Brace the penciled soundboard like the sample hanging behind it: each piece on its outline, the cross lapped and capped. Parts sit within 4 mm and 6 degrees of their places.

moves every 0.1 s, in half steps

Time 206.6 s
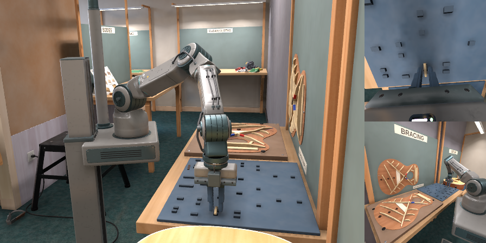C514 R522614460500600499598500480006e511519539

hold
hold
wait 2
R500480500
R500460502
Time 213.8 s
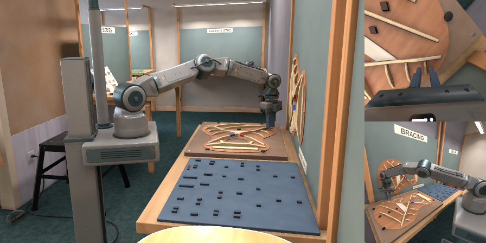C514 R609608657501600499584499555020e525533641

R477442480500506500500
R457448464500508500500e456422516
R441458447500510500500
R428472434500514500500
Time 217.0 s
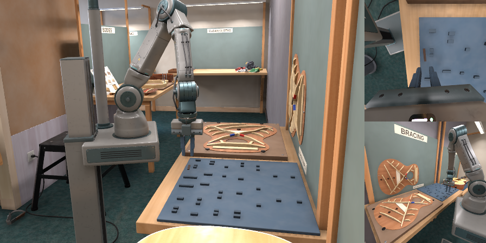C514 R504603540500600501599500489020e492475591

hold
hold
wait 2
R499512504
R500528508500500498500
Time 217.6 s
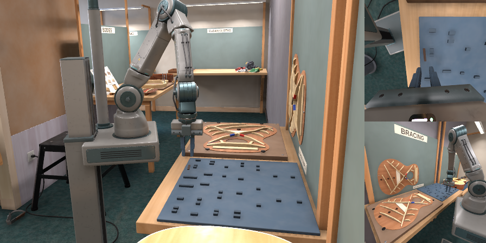C514 R504604540500600500599500489020e492475591

R500536510
R500534508
R499534504498500498500
R500534502
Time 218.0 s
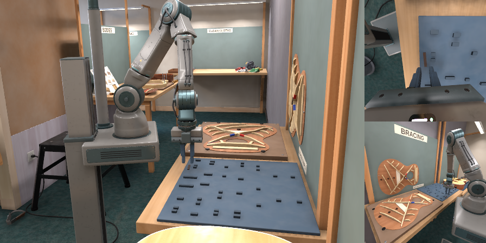C514 R504612542501600500599499489020e496478586

R500530500
R500524500
R500516500
R500512500
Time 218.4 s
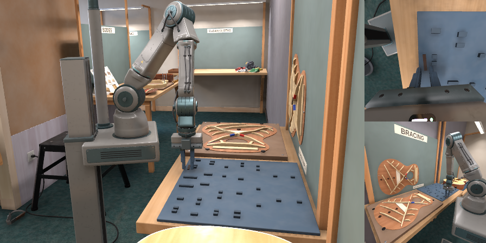C514 R504617542501600499599499489020e499480581

hold
hold
hold
R500500500500500500480
hold
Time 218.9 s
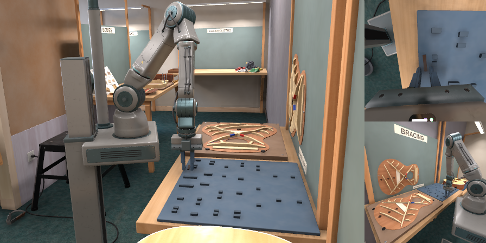C514 R504618542501600499599499489020e499481581

hold
hold
hold
hold
R500480500
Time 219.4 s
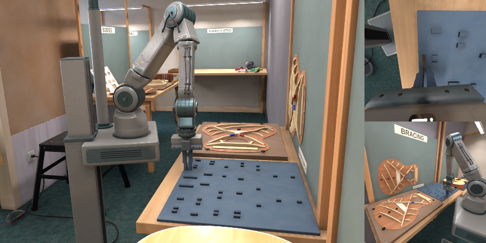C514 R504618542501600499599499489007e499481581

R500460500e482482541
R506444507500496500500
R514438515500492500500
R526438533500488500500
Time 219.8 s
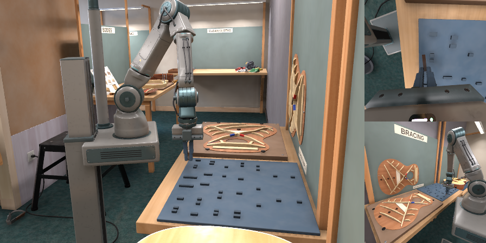C514 R505607543502600499600498492007e493475591

R538444553500484500500
R552458568500482502500
R558474577500482502500
R561486581500484500500
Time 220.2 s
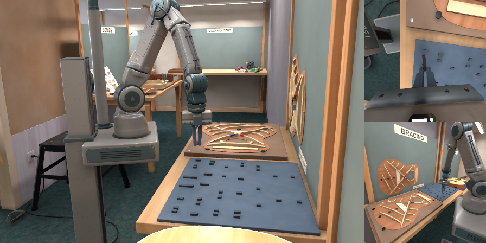C514 R515598557501600499600499504007e484471604

R559494583502484500500
R559498583502482500500
R561500581500482500500
R561500581500482500500
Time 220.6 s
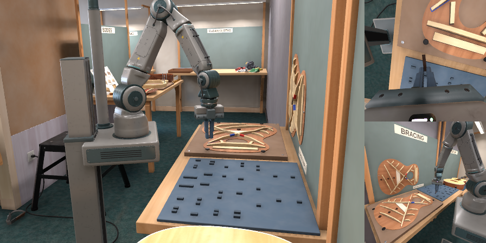C514 R528597575500600500599500516007e484472613

R559500583502482500500
R561500583502482500500
R561500583502484500500e514520546
R561500583502484500500
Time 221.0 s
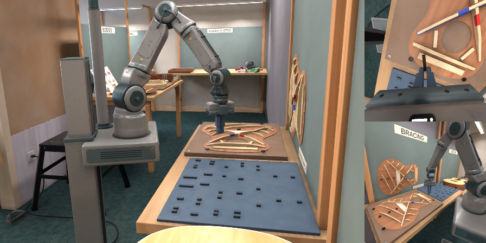C514 R541597593500600500596500529007e487476622

R559500583500482500500
R559502581500482498500
R559502583502482500500
R561506583502484500500
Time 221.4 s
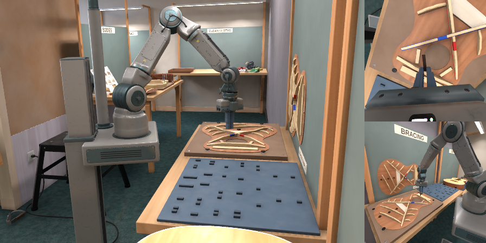C514 R553597611500600500591500541007e490481631

R561512579502484500500
R553518572500484500500
R546522561500486500500
R535524548502490500500
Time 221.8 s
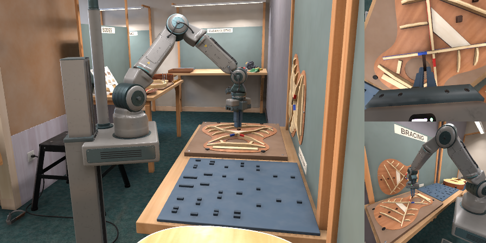C514 R565600626500600500586500551007e496489638

R523522532502492500500
R512514518
R507508511
R503504503
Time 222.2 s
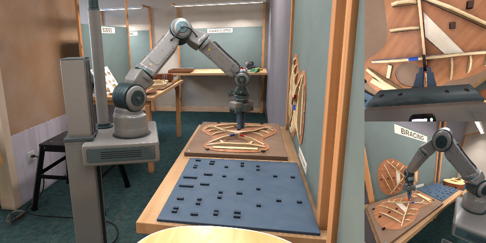C514 R568603632500600501584500554007e499493640

hold
hold
hold
hold
R498506502498498498500
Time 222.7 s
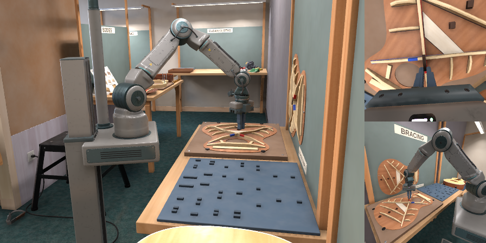C514 R568604631500600500584500554007e499493640

R497512503497498497500
R497516503497498497500
R498516500497500497500
R500518500497500497500
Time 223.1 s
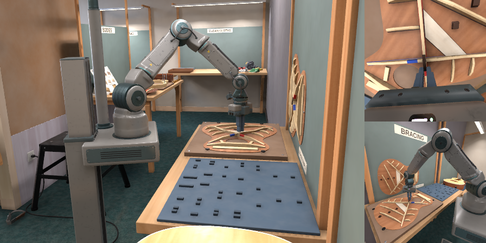C514 R568607632503600498583499555007e499494642

R500518500
R500514500
R500510500
hold
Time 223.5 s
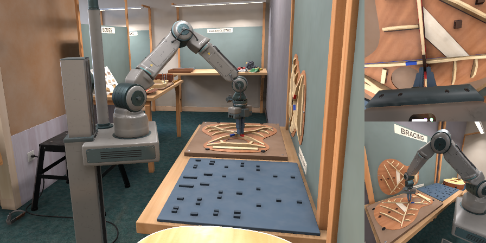C514 R568610632503600498583499555007e500495642

hold
hold
R500500498500500500511
hold
hold
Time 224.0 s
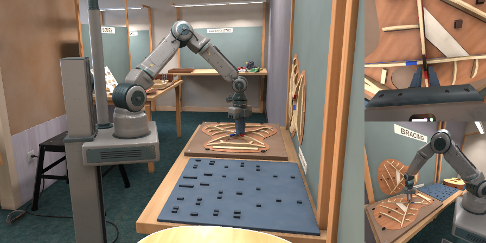C514 R568610632503600498583499555018e500495642

hold
R500492500
R500480500e491494506
R500466500e484488503
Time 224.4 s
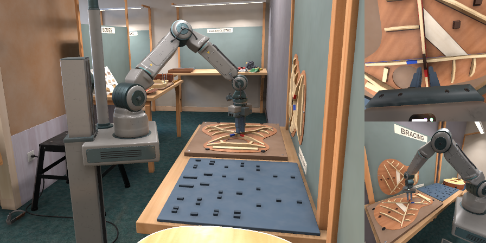C514 R568607632503600498583499555018e499494643

R500456500
R500458500
R502470500
R500486500
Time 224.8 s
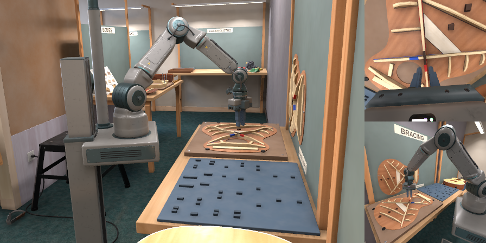C514 R568600632503600498583499555018e495491642

hold
hold
hold
R500484502500498500540
R499464504500494502540
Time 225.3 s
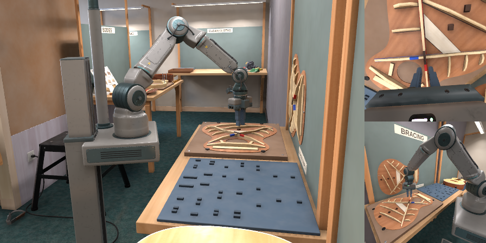C514 R568598632503600498583499556029e495490641

R490444510500490502531
R482434520500486500500
R466432540500482500500
R451440558500480502500
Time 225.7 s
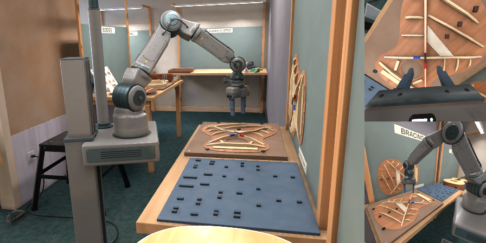C514 R564585637503600498577499564060e486483639

R440456571500478502500
R435472576502478502500
R431488579502480502500
R433496578500480502500
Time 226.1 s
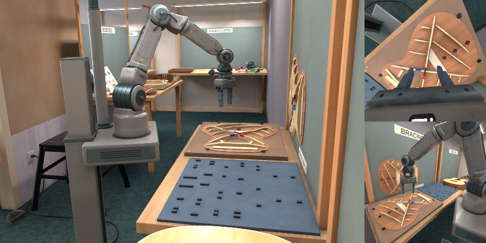C514 R550579652502600500566499575060e474477638

R432500581500480502500e456492514
R434500580500480502500
R438500571500482502500
R446500561500484502500
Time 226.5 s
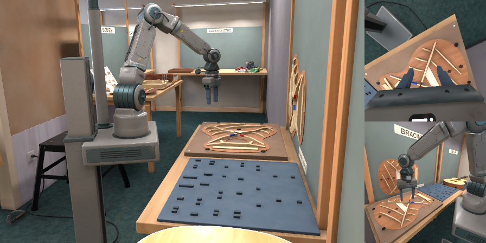C514 R536579669501600500555500584060e466476640

R459500548500486502500
R469500538500490502500
R482500522
R490500510502498500500
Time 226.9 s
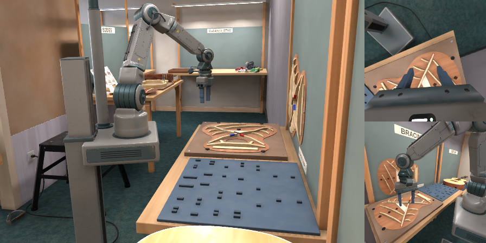C514 R529579677500600500549500587060e463475642

hold
hold
hold
hold
R500498500
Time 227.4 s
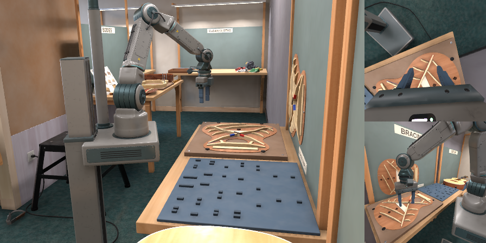C514 R528579678500600501548499588060e462475641

hold
hold
hold
hold
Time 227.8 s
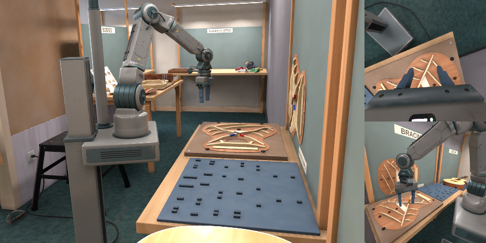C514 R528579678500600501548499588060e462475641

hold
hold
hold
hold
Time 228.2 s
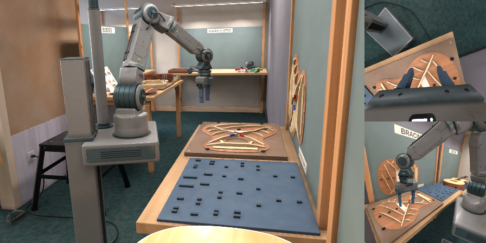C514 R528579678500600501548499588060e462475641

done
